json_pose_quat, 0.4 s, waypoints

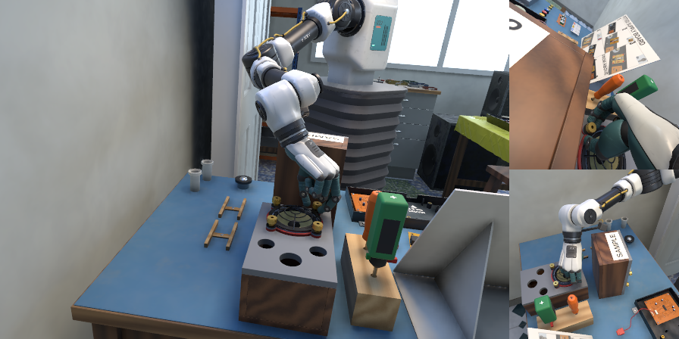R 421 -573 136, 0 0 -100, 90 43 0, 20, tips 15 30 124, 24 65 125, 6 64 125, -10 42 63, -22 40 58. Base. Camera 879 -1057 456, -76 54 -36, 55 83 7
{"arm": {"position": [0.421, -0.573, 0.136], "rotation": [0.001, -0.534, -0.845, 0.000], "gripper": 0.020, "thumb": [0.015, 0.030, 0.124], "index": [0.024, 0.065, 0.125], "middle": [0.006, 0.064, 0.125], "ring": [-0.010, 0.042, 0.063], "little": [-0.022, 0.040, 0.058]}, "base": [0.000, 0.000, 0.000]}

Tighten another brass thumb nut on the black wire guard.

{"arm": {"position": [0.423, -0.573, 0.136], "rotation": [0.002, -0.349, -0.937, -0.001], "index": [0.024, 0.064, 0.126], "middle": [0.006, 0.065, 0.125], "ring": [-0.010, 0.040, 0.066], "little": [-0.021, 0.039, 0.058]}}
